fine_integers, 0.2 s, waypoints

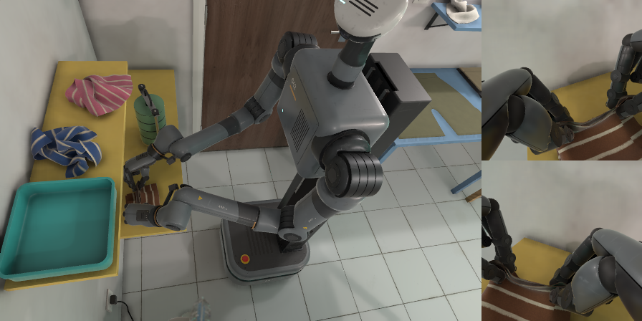R 606 -40 66, 19 46 -87, 98 1 21, 0, tips 16 34 124, 24 48 124, 6 47 124, -14 43 56. L 603 46 63, 18 -46 -87, -98 0 -20, 0, tips 16 -35 124, 24 -50 125, 6 -49 126, -14 -43 56. Base. Camera 456 503 1026, -21 -53 -82, -97 18 14
60614,-4018,6556,-19711,-20879,-7062,0,1589,3443,12373,2357,4827,12422,560,4695,12434,-1358,4295,5606,60315,4550,6331,19800,-20736,7016,0,1562,-3535,12399,2373,-5008,12476,560,-4855,12559,-1361,-4339,5647,0,0,0

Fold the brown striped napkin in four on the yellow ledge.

61062,-4072,6170,-19705,-20709,-6701,0,1830,5142,11838,2255,4093,12110,560,3991,12068,-1356,4298,5599,60898,4536,6005,19782,-20584,6675,0,1816,-5237,11868,2255,-4046,12109,560,-4025,12109,-1348,-4309,5574,1,0,-3
